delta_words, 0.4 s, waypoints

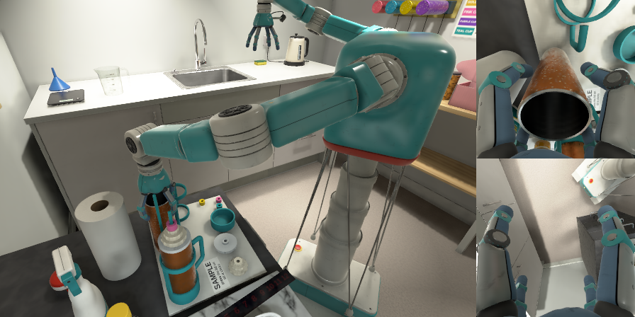R 106 160 1195, 0 100 0, -50 0 -86, 126, tips 0 -73 123, 72 0 123, 0 72 123, -72 0 123. L -223 494 539, 1 100 0, 50 0 87, 81, tips 0 49 123, 45 0 123, 0 -45 123, -45 0 123. Base. Camera 662, 0 53 85, 100 0 0

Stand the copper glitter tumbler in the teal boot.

R right 0 L down 2 tipaway 0 close 9t500493500i492500500m500501500r507500500 B500500500
